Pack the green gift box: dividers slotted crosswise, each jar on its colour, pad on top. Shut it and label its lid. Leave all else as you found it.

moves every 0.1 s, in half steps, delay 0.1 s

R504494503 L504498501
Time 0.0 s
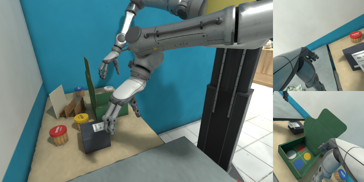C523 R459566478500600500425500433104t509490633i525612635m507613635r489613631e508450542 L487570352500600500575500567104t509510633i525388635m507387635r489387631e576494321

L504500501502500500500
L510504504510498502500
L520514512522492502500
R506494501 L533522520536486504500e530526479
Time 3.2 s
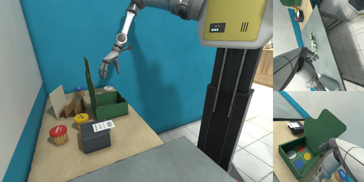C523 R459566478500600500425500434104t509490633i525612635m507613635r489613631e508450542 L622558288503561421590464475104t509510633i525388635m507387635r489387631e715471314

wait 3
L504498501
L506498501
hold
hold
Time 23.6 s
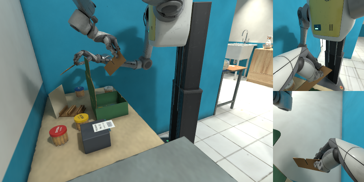C523 R402545491437541434454412490000t517540634i525555636m506555634r489552631e520565565 L475530446546586479448507415000t517460634i525446636m507445633r489447632e458455361

R532434504508502536500t499515495 Lt499484494i499505498
R535438498508504536500t499514495 Lt499485495
R540438493506504538500t499514495 Lt499485495
R547442488506502538500t499515495 Lt499485495
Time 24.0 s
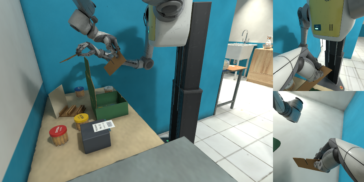C523 R408530492426526438479403485000t517540634i525555636m506555634r489552631e523565565 L475530446546586479448507415000t517460634i525446635m507445633r489447632e458455361

R551450485508502536500t499515495 Lt499484494
R556458479508502536500t499514495 Lt499484494i499504498
R561468476508502536500t499514495 Lt499484494
R566478473508504536500t499514495 Lt499484495i499503499
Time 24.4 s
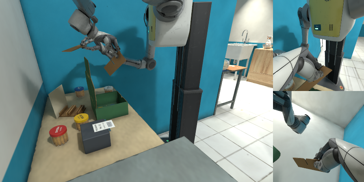C523 R419519488420508441505402479000t517540634i525555636m506555634r489552631e528566564 L475530446546586479448507415000t517461634i525446635m507445633r489447632e458455361

R568486471508504538500t499514495 Lt499484495r500503498
R568494469508502538500t499514495 Lt499484494
R568500469508500536500t499514495 Lt499484494i499505498
R568508469508502536500t499514495 Lt499484495r500502499
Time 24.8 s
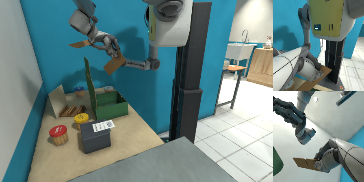C523 R434516482418489443531409473000t517540634i525555636m506555634r489552631e536567560 L475530446546586479448507415000t517460634i525445636m507445633r489447631e458455361

R566512469508502536500t499514495 Lt499485495
R566516469508502536500t499514495 Lt499484495
R566520469508502536500t499514495 Lt499484495i498503499
R562526468508502536500t499514495 Lt499484495
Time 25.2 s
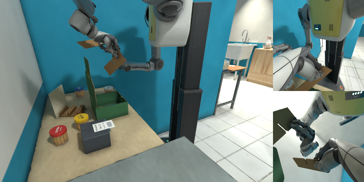C523 R449518475422470445553423466000t517540634i525555636m506555634r489552631e543567558 L475530446546586479448507415000t517461635i525446635m507445633r489447631e458455361

R560530468510502538500t499514495 Lt499484494
R554536471508500534500t499514495 Lt499485495i499506498
R547540476506500525500t499514495 Lt499485495
R538540480505500515500t499514495 Lt499485495
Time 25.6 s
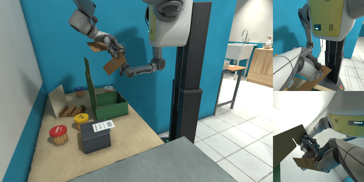C523 R460523469430456444569439461000t517540634i525555636m506555634r489552631e547567557 L475530446546586479448507415000t517460634i525445636m507445633r489447631e458455361

R531538483t498514495 Lt499485495
R522526490t498514495 Lt499485495
R511512496t498514495 Lt499485495
Rt498514495 Lt499485495
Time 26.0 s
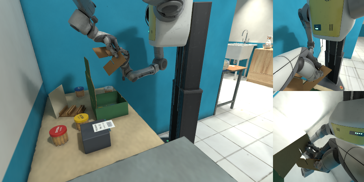C523 R467531466433452444573445460000t517540634i525555636m506555634r489552631e551567556 L475530446546586479448507415000t517460634i525445636m507445633r489447631e457455361

Rt498514495 Lt499485495
Rt498514495 Lt499485495
Rt498514495 Lt499485495
Rt498514495 Lt499485495
R502500502t498514495 Lt499485495
Rt498514495 Lt499485495r500502499
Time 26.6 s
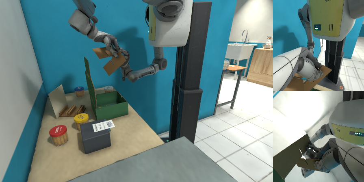C523 R467531466433452443573445460000t517540634i525555636m506555634r489552631e551567556 L475530446546586479448507415000t517460634i525445636m507445633r489447631e457455361

Rt498514495 Lt499485495i499505498
Rt498514495 Lt499485495
Rt498514495 Lt499485495
R504498501t498514495 Lt499485494m499503498
R509500497504504501500t498514495 Lt499485494
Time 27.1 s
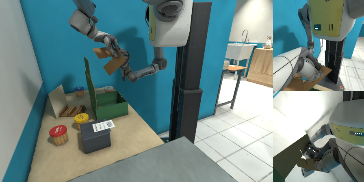C523 R467532466433452443573445460000t517540634i525555636m506555634r489552631e551567556 L475530446546586479448507415000t517460635i525446636m507445633r489446631e457455361

R511504494506506499500t498514495 Lt499485494
R514508492506504499500t498514495 Lt499484494m500502499r500501499
R516510493t498514495 Lt499484494
R516512493502502500500t498514495 Lt499484495
